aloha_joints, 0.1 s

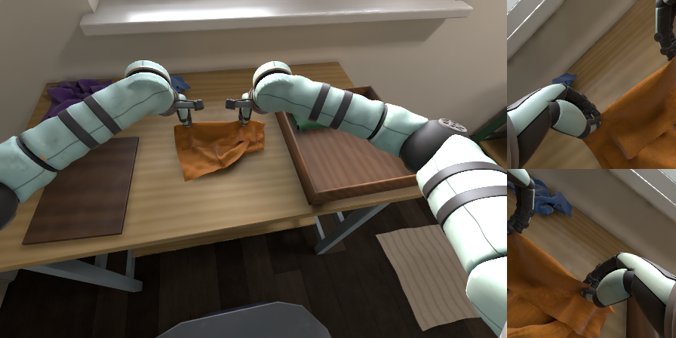R joints 75 43 -58 89 69 -80 93, 638 -90 42, -5 22 -97, 100 -6 -6, 1, tips 13 35 103, 18 47 104, 4 50 104. L joints 76 34 -54 80 68 -85 84, 651 59 43, -7 -11 -99, -100 3 7, 0, tips 13 -37 102, 18 -48 104, 4 -46 103. Torso joints 155. Base. Camera 200 -16 492, 53 -14 -84, -18 -98 5
[1.333, 0.597, -0.944, 1.401, 1.194, -1.490, 1.459, 0.00, 0.013, -0.037, 0.102, 0.018, -0.048, 0.104, 0.004, -0.046, 0.103, 1.301, 0.755, -1.004, 1.554, 1.202, -1.390, 1.618, 0.01, 0.013, 0.035, 0.103, 0.018, 0.047, 0.104, 0.004, 0.050, 0.104, 0.155, 0.000, 0.000, 0.000]

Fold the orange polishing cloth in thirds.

[1.344, 0.638, -0.920, 1.500, 1.221, -1.554, 1.540, 0.00, 0.014, -0.042, 0.100, 0.017, -0.043, 0.102, 0.004, -0.046, 0.103, 1.342, 0.786, -0.991, 1.608, 1.256, -1.451, 1.620, 0.02, 0.013, 0.035, 0.103, 0.018, 0.047, 0.104, 0.004, 0.050, 0.104, 0.155, 0.000, 0.000, 0.000]
